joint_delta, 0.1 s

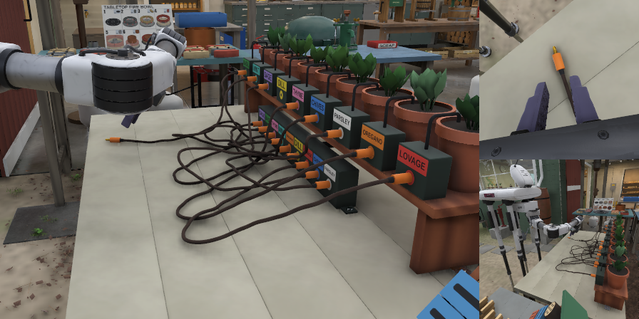R joints 36 85 -89 113 -63 85 -77, 563 216 64, -47 24 -85, 45 89 1, 27. Torso joints 586. Base. Camera 543 -944 388, 24 90 -36, 97 -26 0

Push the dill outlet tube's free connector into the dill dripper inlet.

R477498499495501506486500 B500500500
